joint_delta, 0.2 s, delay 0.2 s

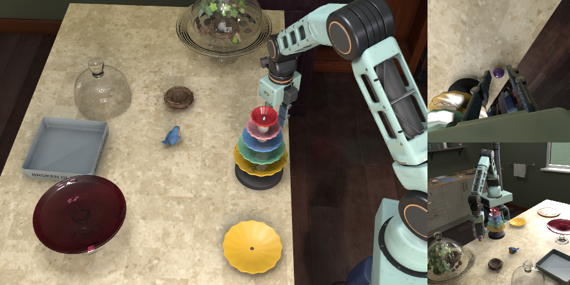R joints 37 41 -14 99 14 41 -22, 377 -376 45, 0 0 -100, -59 -81 0, 44. Torso joints 441. Base. Camera 304 624 1143, 16 -62 -77, -97 -24 0

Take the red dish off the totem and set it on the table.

R484425479482475592520500
